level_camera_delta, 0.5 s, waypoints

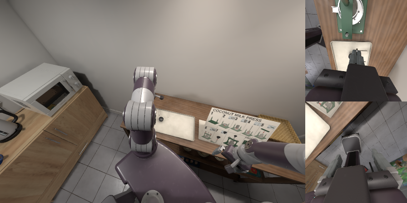R 373 609 81, 0 100 0, 68 0 -73, 94. L -17 705 501, 0 100 0, 41 0 91, 3. Base. Head 47 52. Camera 873, 0 79 61, 100 0 0

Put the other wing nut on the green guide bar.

R500500500500500500500 L465481493500424500497 B500500500
